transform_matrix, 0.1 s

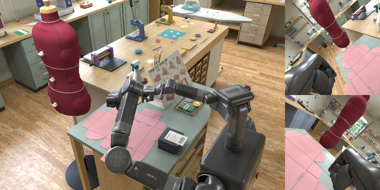R 672 -287 969, 36 10 -93, 90 24 37, 0, tips 21 44 80, 18 48 125, 6 43 74, -10 41 66, -22 39 60. L 582 45 1167, 12 -2 -99, -99 6 -12, 0, tips 21 -44 80, 17 -48 124, 6 -44 74, -10 -40 67, -22 -38 60. Base. Camera -94 731 1920, 49 -65 -58, -81 -59 -2
right matrix: -0.259 0.896 0.360 0.672 0.966 0.238 0.101 -0.287 0.005 0.374 -0.927 0.969; gripper: 0.000; thumb: 0.021 0.044 0.080; index: 0.018 0.048 0.125; middle: 0.006 0.043 0.074; ring: -0.010 0.041 0.066; little: -0.022 0.039 0.060
left matrix: -0.061 -0.991 0.118 0.582 -0.998 0.059 -0.015 0.045 0.008 -0.119 -0.993 1.167; gripper: 0.000; thumb: 0.021 -0.044 0.080; index: 0.017 -0.048 0.124; middle: 0.006 -0.044 0.074; ring: -0.010 -0.040 0.067; little: -0.022 -0.038 0.060
base: 0.000 0.000 0.000

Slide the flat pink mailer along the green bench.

right matrix: -0.259 0.911 0.320 0.706 0.966 0.243 0.089 -0.295 0.003 0.332 -0.943 0.931; thumb: 0.022 0.045 0.081; index: 0.017 0.048 0.124; middle: 0.006 0.043 0.075
left matrix: -0.101 -0.978 0.181 0.600 -0.995 0.096 -0.033 0.052 0.015 -0.183 -0.983 1.117; thumb: 0.022 -0.044 0.080; index: 0.017 -0.048 0.125; ring: -0.010 -0.040 0.066
